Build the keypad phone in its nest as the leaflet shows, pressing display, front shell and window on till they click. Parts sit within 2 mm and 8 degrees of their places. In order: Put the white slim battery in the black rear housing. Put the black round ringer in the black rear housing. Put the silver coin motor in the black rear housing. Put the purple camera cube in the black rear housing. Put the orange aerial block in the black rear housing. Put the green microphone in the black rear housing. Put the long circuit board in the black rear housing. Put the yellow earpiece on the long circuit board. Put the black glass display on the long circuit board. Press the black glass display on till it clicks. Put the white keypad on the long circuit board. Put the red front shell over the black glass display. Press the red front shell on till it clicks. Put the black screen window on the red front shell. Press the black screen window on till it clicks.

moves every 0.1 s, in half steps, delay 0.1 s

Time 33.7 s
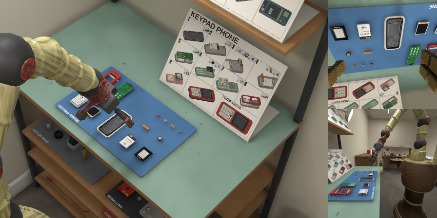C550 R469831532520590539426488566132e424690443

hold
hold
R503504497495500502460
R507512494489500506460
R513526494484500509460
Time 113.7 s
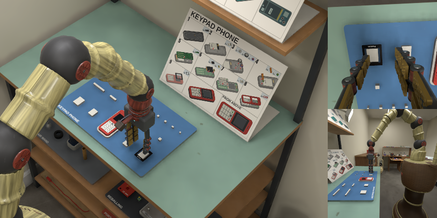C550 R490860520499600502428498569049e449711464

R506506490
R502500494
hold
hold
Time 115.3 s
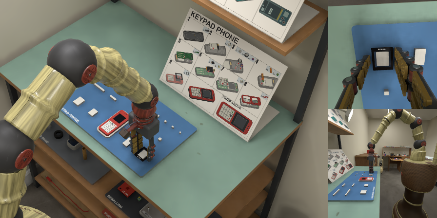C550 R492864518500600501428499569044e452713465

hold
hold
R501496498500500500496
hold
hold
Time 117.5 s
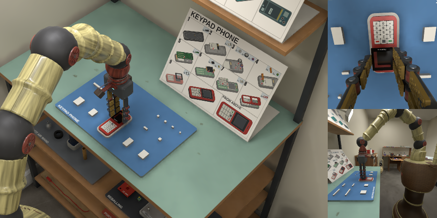C550 R471860554500600500428500569040e440720482

hold
hold
hold
R501498498
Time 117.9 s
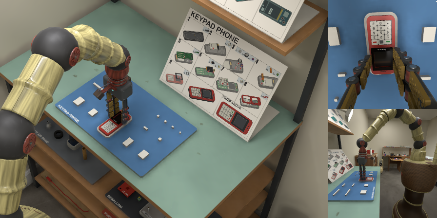C550 R470862555500600501428499569040e440721483

R501498498500500500510
R501498498500500500505
hold
hold
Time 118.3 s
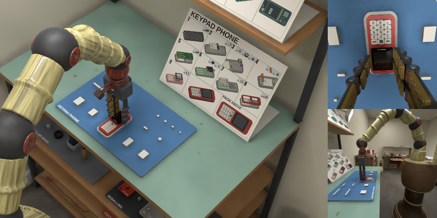C550 R470862555500600501428499569040e440721483

hold
hold
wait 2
R499492497
R499488497500500500481
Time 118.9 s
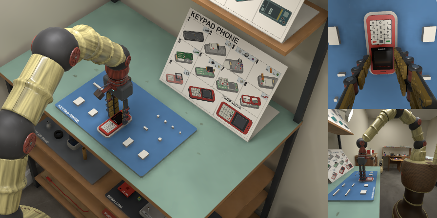C550 R470862555500600501428499569045e440721483

hold
hold
hold
hold
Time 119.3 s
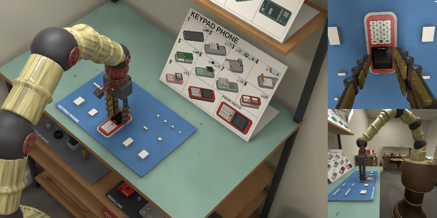C550 R470861555500600501428499569045e439721483

hold
hold
hold
hold
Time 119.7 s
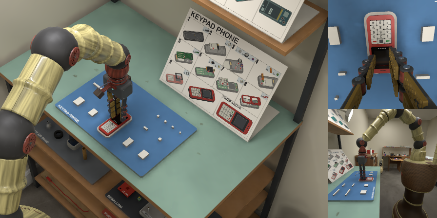C550 R470861555500600501428499569026e439721483

R501502498
R501508498
R500512496
R500512496
R500516496
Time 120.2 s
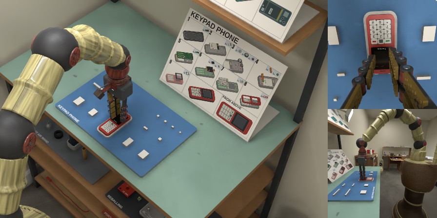C550 R470862555500600501428499569026e440721483

R500520496
hold
hold
hold
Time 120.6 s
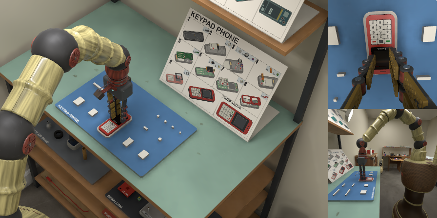C550 R470863555500600501428499569026e440722484

R500500496500500500508
R500482496503500499540
R499464493509500495540
R496448488516500491540
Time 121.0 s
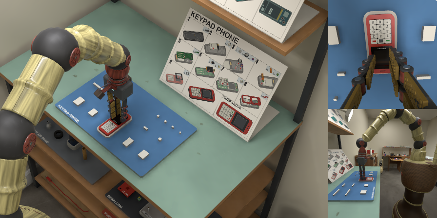C550 R470862556500600501428499569029e440721483

R491434479521500491540
R490428477521500491540
R489424474521500491540
R488424471518500492540
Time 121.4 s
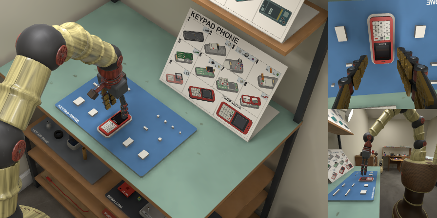C550 R469849552507599515428494569062e435709472

R487422469518500492540
R487426467518500492540
R489434470521500491540
R490442472521500491539
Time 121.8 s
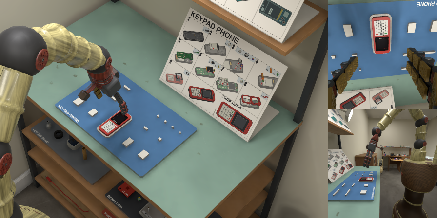C550 R466836547512595527427490568093e428698456

R491458479518500492500
R494472487518500492500
R498486495
hold
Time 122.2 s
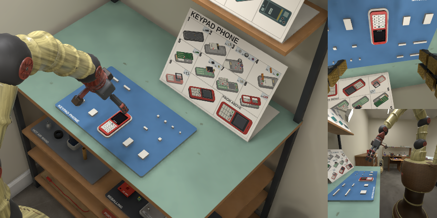C550 R464826542518589542426484566131e423692445

R501498498500500500500
R501498496
hold
hold
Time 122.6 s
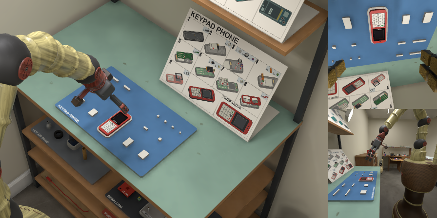C550 R465826543518589542426484566132e422692444

hold
hold
hold
hold
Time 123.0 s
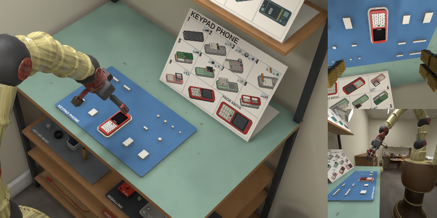C550 R465826543518589542426484566132e422692444

hold
hold
hold
hold
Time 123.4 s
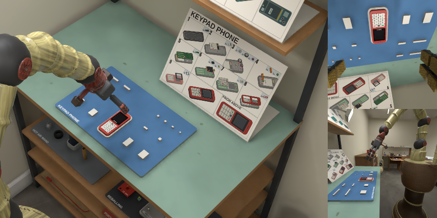C550 R465826543518589542426484566132e422692444

done
